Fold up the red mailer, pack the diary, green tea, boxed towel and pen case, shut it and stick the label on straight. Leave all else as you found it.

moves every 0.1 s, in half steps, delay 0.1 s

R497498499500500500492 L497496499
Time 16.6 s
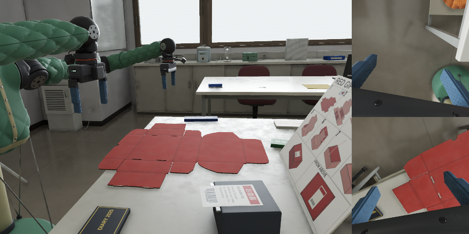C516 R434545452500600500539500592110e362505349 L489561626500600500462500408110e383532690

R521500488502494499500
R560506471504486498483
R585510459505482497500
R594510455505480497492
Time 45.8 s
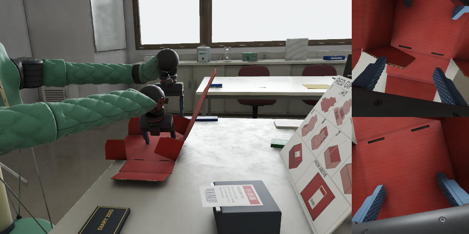C516 R483591490508588546599500483089e389538375 L490571514502600499401502516081e447541630

L487448502
L502450499
hold
hold
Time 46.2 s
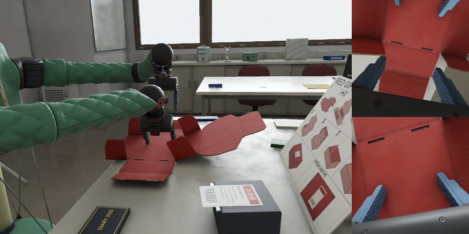C516 R483591490508588546599500483089e389538375 L486565515501600499401501516081e446539631

hold
R499518503
L488498499500500500504
L442502508
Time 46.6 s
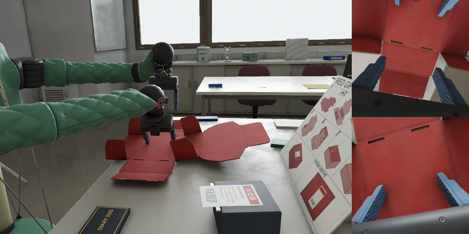C516 R483591490508588546599500483089e389538375 L486565515500600499401500516081e446539631

L391506517502500499504
L366506522e475504541
L367512519e477502535
L407528514e483510524
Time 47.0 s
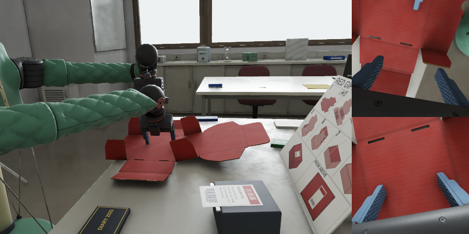C516 R483591490508588546599500483089e389538375 L468566518501600500401501516089e443540637

L452552507e488524512
L485588501e490536507
L502612499e490542507
L514584498e496534500
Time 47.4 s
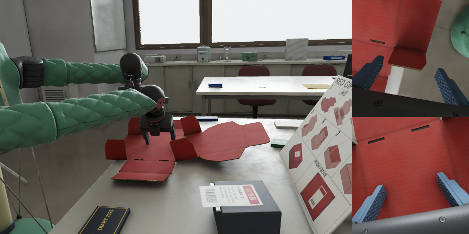C516 R483591490508588546599500483089e389538375 L456577519501600500401501516089e439543642

L522532496
L523480493
L520456495
R496518502500500500500 L526444494
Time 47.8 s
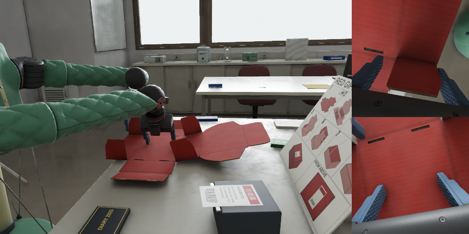C516 R483591489508588546599500483089e389538375 L459588519500600500401500516090e439547642

L532446493
L540448492
L547454491
L551464491
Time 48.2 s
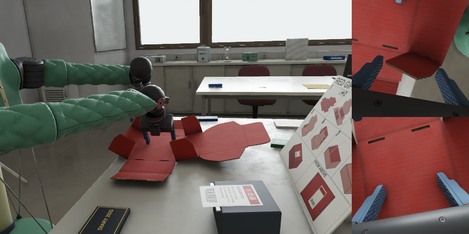C516 R483591490508588547599500483089e389538375 L465578518500600500401500517090e441543639

L557472488
L561482488
L564492489
L564504489e516498473
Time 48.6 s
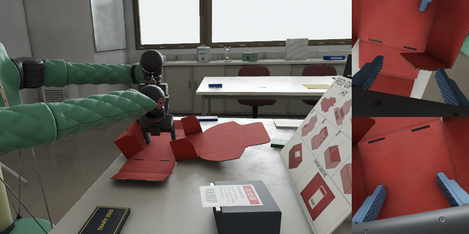C516 R483591490508588547599500483089e389538375 L476571516499600500401499516090e444542634

R496512500498498501488 L559512489
R489474487 L537508493
R482428471498498501474
R476390465499498498500
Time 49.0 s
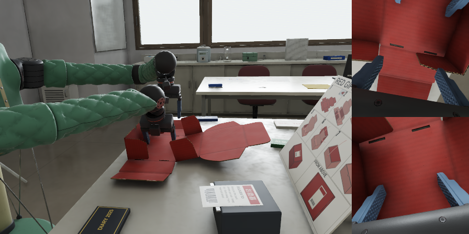C516 R483590489508588546599500483083e389538374 L489573514499600500401499516089e447541630

R472388465499498498492e483448475
R466418470
R456452472500500500485 L497502499
R427478473
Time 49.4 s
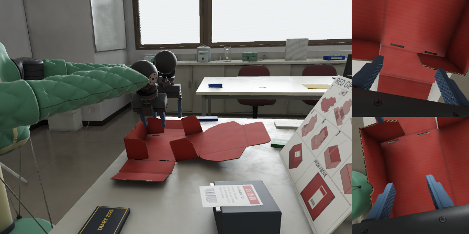C516 R478569482508588546599499484054e384526367 L489572514500600500401500516089e446541630

R409486468501500502495
R423504475
R456524486500498500494
R481564498
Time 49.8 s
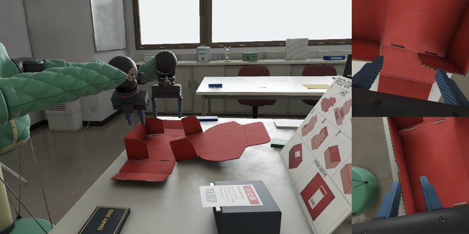C516 R464567477508588546599500483034e374526357 L489573514500600500401500516089e446541630

R493592499500500500490
R497572499e505538506
R499526498500500500482e504512505
Re504506505
